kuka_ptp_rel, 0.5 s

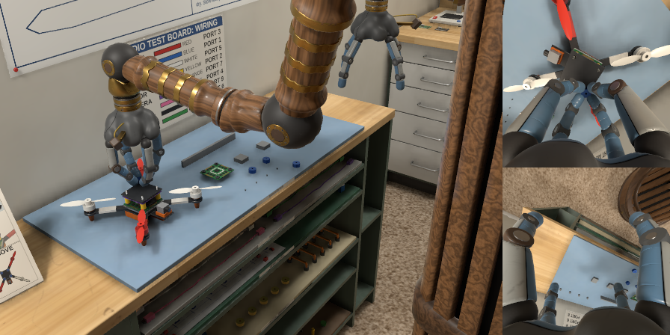R joints 71 46 -89 105 47 -101 -60, 602 -354 1061, 0 0 -100, 0 100 0, 195, tips 0 -110 179, 109 0 179, 0 109 179, -109 0 179. L joints -25 20 49 89 -14 -101 -109, 637 358 956, 0 -1 -100, -10 99 -1, 15, tips 0 17 179, 18 1 178, 2 -18 179, -17 -1 178. Torso joints 631. Base. Camera -449 736 1598, 73 -47 -49, -55 -83 -3

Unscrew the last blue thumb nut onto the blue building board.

L: PTP_REL {A1 -8.26, A2 4.58, A3 13.46, A4 0.02, A5 -7.00, A6 1.98, A7 51.35}
L: GRIP(0.1)
L: SET_index({index_x 0.0, index_y -1.0, index_z 0.0})
L: SET_middle({middle_x -1.0, middle_y 0.0, middle_z 0.0})
L: SET_ring({ring_x -0.2, ring_y 0.5, ring_z 1.4})
